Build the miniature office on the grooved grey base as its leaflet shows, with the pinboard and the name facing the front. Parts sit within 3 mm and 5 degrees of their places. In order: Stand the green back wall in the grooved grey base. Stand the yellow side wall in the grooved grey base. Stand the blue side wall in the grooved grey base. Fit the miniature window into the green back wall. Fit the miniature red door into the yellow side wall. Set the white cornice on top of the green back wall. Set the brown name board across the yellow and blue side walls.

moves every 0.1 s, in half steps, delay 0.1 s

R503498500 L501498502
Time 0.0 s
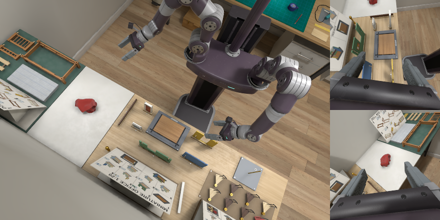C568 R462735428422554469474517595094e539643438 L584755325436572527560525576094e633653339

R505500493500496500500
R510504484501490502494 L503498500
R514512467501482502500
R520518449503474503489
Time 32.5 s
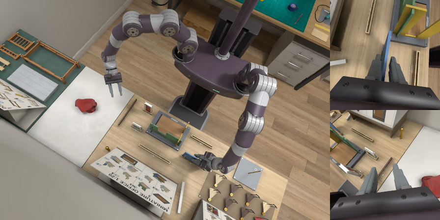C568 R453780383515571432403498477040e482680426 L571802294452583528551500586023e611699317

hold
L501498501500500500479
hold
hold
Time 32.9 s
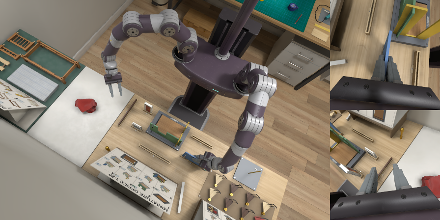C568 R453780383515571432403498477040e482680426 L571803294452583528550500586009e611699317

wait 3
L503490500
L503482500
L503468500
L500454503
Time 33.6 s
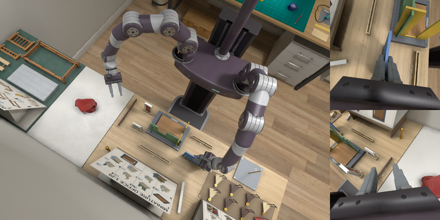C568 R453780383515571432403498477040e482680426 L571801294452583528550500586009e611698317

L490444502500496500500
L476442499499492499500
L452450499497486497500
L429460499494478497500
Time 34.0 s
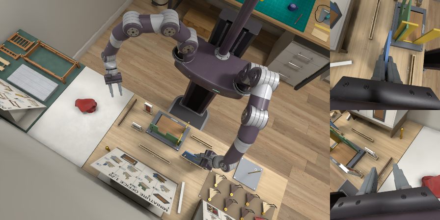C568 R453780383515571431403498477040e482680426 L568790294451584525547501588009e610688320

L414466501494472497500
L407468506493468499500
L407468511493466499500
L411466518494466500500
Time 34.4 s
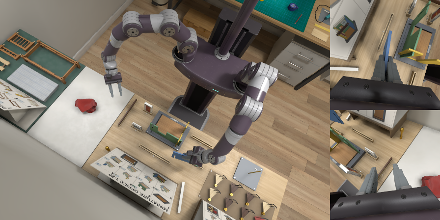C568 R453780383515571432403498477040e482680426 L549782294450586512529504596009e601680327

L416464525496464502500
L420462529496464504500
L426462535497464506500
L432462540500466506500
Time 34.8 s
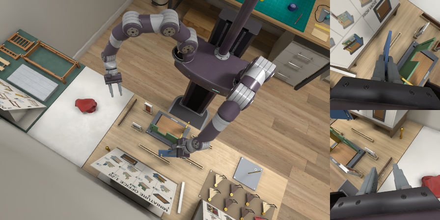C568 R453780383515571432403498477040e482680426 L529774300448585495502507600009e591674337

L438460546500466506500
L445460550500466506500
L453462552502466507500
L459462558502466507500
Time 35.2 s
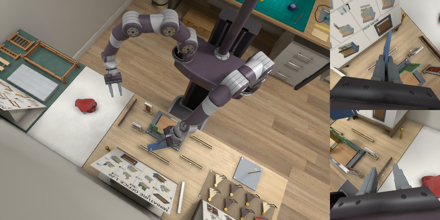C568 R453780383515571432403498477040e482680426 L515766310448583481475506597009e584668348

L466464562502466507500
L475470564504466507500
L488478568506466505500
L498488572504466504500
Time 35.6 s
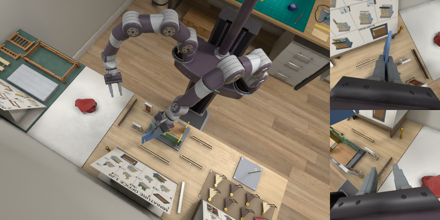C568 R453780383515571431403498477040e482680426 L507759323450581469450502586009e578661360

L506494575504464501500
L516500576503464500500
L528504576501466499500
L535508574503468497500
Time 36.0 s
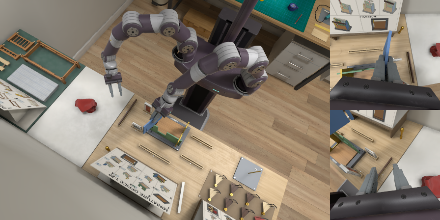C568 R453780383515571432403498477040e482680426 L507757340459581459428498569009e575658372

L534514563503472497500
L530518544500480497500
L519518526500488497500
L510514512
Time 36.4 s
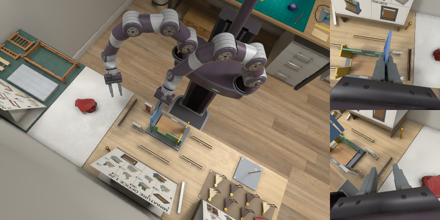C568 R453780383515571431403498477040e482680426 L514760353469582452415499553009e574658382

L506506503
hold
L503498500
hold
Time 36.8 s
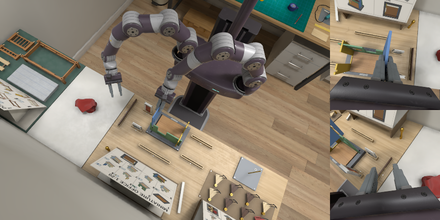C568 R453780383515571432403498477040e482680426 L515762355471583452414499551009e573659383

hold
L503502500500498500500
L501506499
L501514499
L501520499
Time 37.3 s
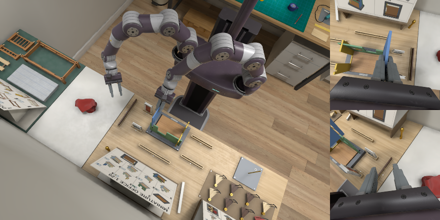C568 R453780383515571431403498477040e482680426 L515763354472583452413499550009e573660383

L501526499
L501532501
L503542500
L503546500
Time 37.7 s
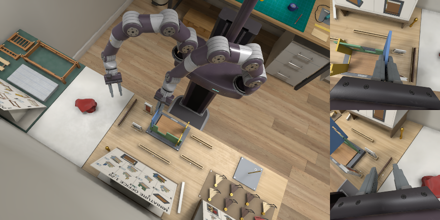C568 R453780383515571432403498477040e482680426 L514770354472583452413499550009e570665383

L504546501
L503542503
L503538503
L504536501
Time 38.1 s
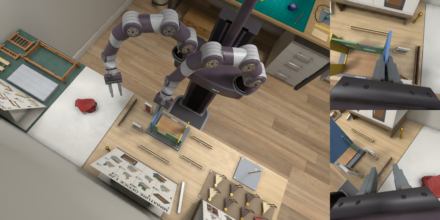C568 R453780383515571432403498477040e482680426 L514780354472583452413499550009e566673382

L504538501
L504540501
L504540501
L501536501
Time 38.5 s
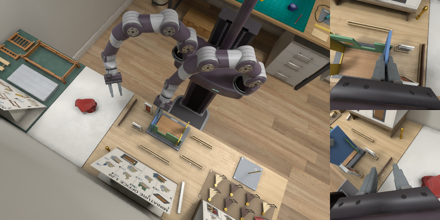C568 R453780383515571432403498477040e482680426 L514789354472583452413500550009e564681383

L501528501
L504518501
L504508501
hold
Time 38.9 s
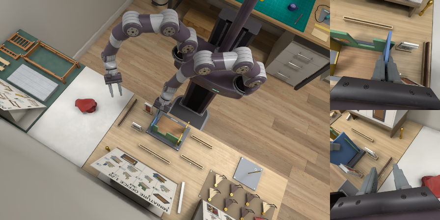C568 R453780383515571432403498477040e482680426 L514796354472583452413499550009e562687383

hold
hold
hold
L504502501
L504506501
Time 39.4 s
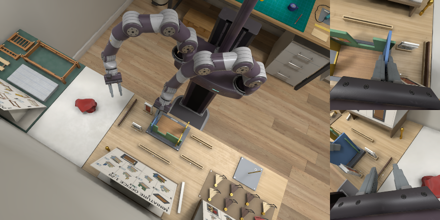C568 R453780383515571431403498477040e482680426 L514797354471583452413499550009e562687382

Re500502503 L503508500e490506502
L503506500
L503506500
L504508501
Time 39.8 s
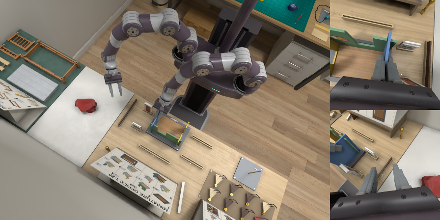C568 R453780383515571431403499477040e482680426 L514799354472583452413499550009e561689382

L504508501
L501506501
L501506501
hold
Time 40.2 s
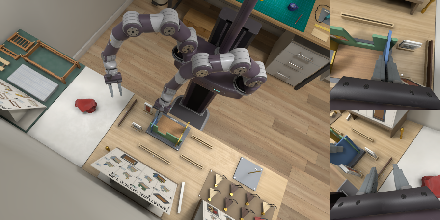C568 R453780383515571431403498477040e482680426 L514801354471583451413500550009e561691383

hold
L504502501500500500514
L504498501500500500520
L503496500
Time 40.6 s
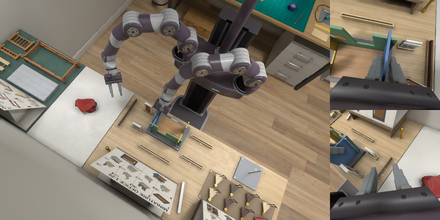C568 R453780383515571431403498477040e482680426 L514801354472583451413500550029e561691383

hold
hold
hold
R508504494500494500500 L503488500
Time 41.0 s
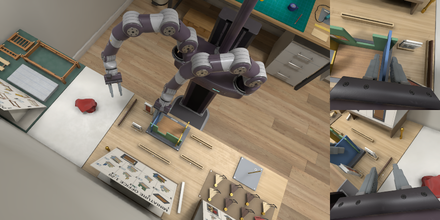C568 R453780383515571431403498477040e482680426 L514801354472583451413500550029e561691383

R515512484500486500503 L503474500501500501506
R522522471500478500500 L500456500
R530530462500470500500 L503444497500498500505
R533534457501466501500 L508442483500494500500
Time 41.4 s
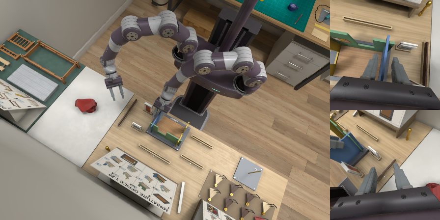C568 R457784378524571434406499465043e481683422 L514794354471583452413499550039e562686382

R535536454501464501500 L515446467500490500500
R538538454500464500500 L522456444499486499500
R535538454500464500503e490546449 L532466423499480499500e507484481
R534538455501462501500 L543476414500476500500
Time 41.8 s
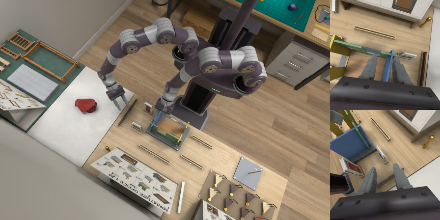C568 R464793367542572444420499440043e479693412 L517783344475583449409499542039e565676378

R533538457500462503500 L553482415500476500500
R533534457499466501500 L564488420500474500500
R533532462500468500500 L574494427500474500500
R523524472500476500500 L583496432499474499500
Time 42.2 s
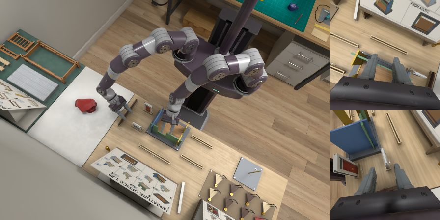C568 R471801357555572459440500420046e479705401 L529780326485583446403498525039e570672368

R516516483499484501500 L586498435499474499500
R510506493 L589498438499472499500
L590498439499472499500
L592498444500472500500
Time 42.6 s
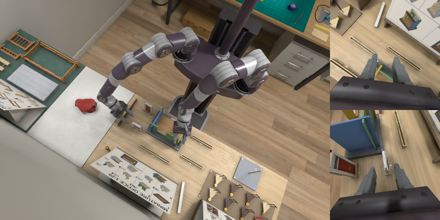C568 R473805354559573465449499414046e481711395 L547780311496583444400499505039e576670358

L593500448500472500500
L596500451500472497500
L598498452500470497500
L598498455499470499500
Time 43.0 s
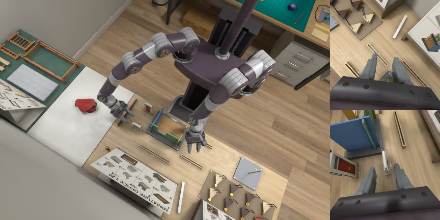C568 R473805354559573464449499414046e481711396 L568780299508584446401499484039e584669349

L599500456499470499500
L601500460500470500500
L601498463500470500500
L597498465499472499500
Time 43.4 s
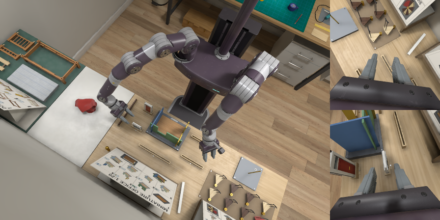C568 R473805354559573464449499414046e481711396 L589780290520584449408499462039e594668341

L587498469500474497500
L566498477500480497500
L543498486499488499500
L522498494499494499500
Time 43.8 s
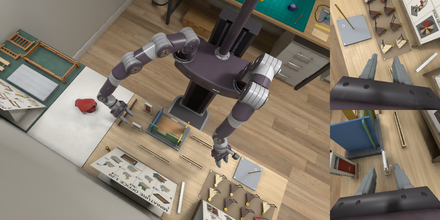C568 R473805354559573464449499414046e481711396 L605780283529584453415500447039e602668334

R501498501
hold
L501500501
hold
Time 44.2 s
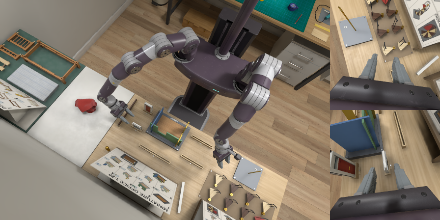C568 R473805354559573464449499414046e481711396 L607780283530583454416500446039e603668334

hold
R508506497500500500497
R517516491500500500489
R528526485
R535536481500500500492
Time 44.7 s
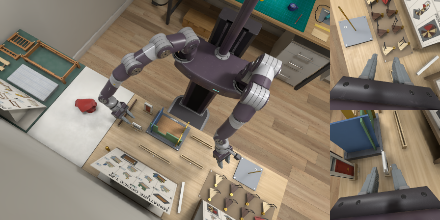C568 R475807352559572464449499414035e481713395 L607780283530583454416500446039e603669333

R535538481
R531532485
R520520491
R513508495
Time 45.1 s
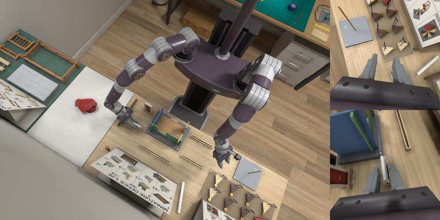C568 R482815348559572465449500414027e484719391 L607780283530583454416500446039e603669333

R507502498
hold
hold
R501498501501500501473
hold
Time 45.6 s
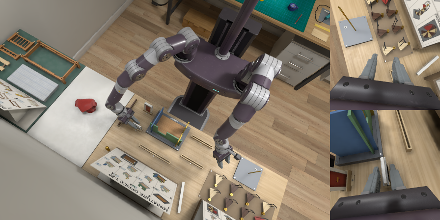C568 R483816348559572464449499414027e485720391 L607780283530583454416500446039e603669333

hold
hold
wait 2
R501490501
R501482501
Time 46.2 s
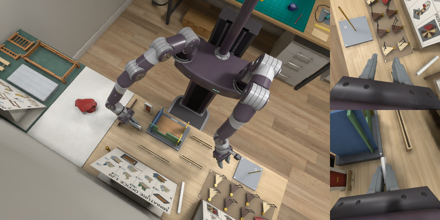C568 R483816348559573465449500414012e485719390 L607780283530583454416500446039e603669333

R501468501
R503454500
R506440500
R508428500
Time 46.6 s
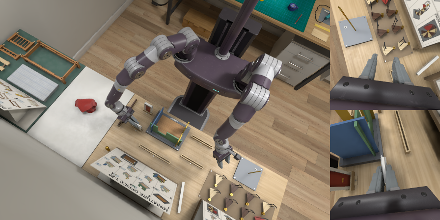C568 R483810348558573465449499414012e485712390 L607780283530583454416500446039e603669333

R516416498
R524410495
R529406492
R537406490e516456498 Le495496490
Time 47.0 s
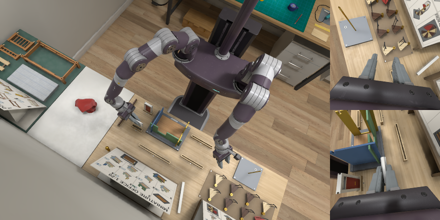C568 R487790346558573464448499414012e488690390 L607780283530583454416500446039e603669333

R548416487
R560432483
R576454478
R587474475
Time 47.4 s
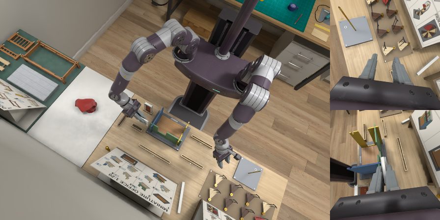C568 R496775343558573464448499414012e496678390 L607780283530583454416500446039e602668332

R593490472499500499500
R591500473
R574510479
R555516486
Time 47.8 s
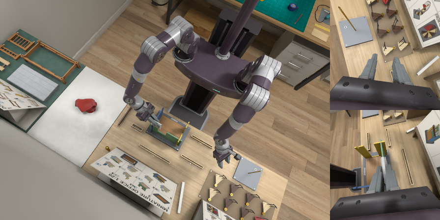C568 R515772337558573464449499414012e507672385 L607780283530583454416500446039e602668332

R531516493
R513514498
R506506500
hold
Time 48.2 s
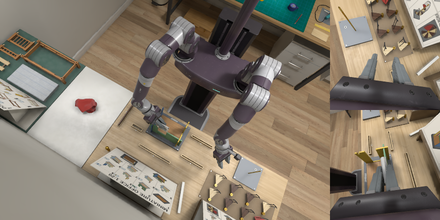C568 R523776335559572464449499414012e510674382 L607780283530583454416500446039e602668332

hold
R500500503
R500502503
R501506501
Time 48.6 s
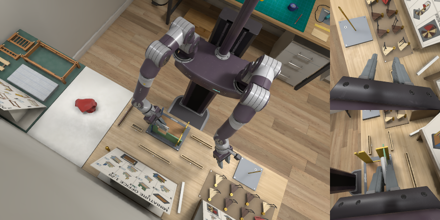C568 R523776335559573464449499414012e510674382 L607780283530583454416500446039e602668332

R501508501499500501500
R500510503
R500510503499500501500
R500510503
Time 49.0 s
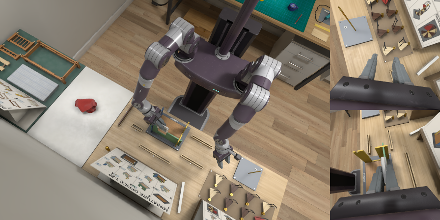C568 R523779335558573464449498414012e510676382 L607780283530583454416500446039e602668332

R501508501
R501508501
R501508501
R501506501
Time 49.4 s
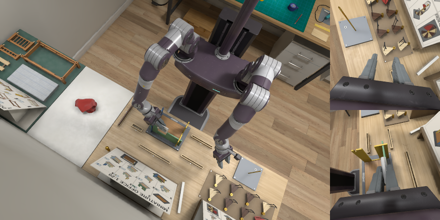C568 R523781335558573464449498414012e509678381 L607780283530583454416500446039e602668332

hold
hold
R500506503
R500514503
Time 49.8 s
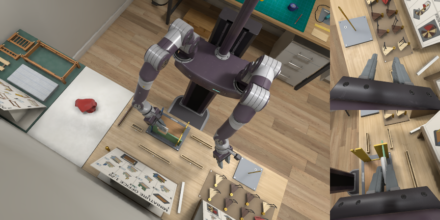C568 R523782335558573464449498414012e509678381 L607780283530583454416500446039e602668332

R501524501
R501536501
R501542501
R500542503
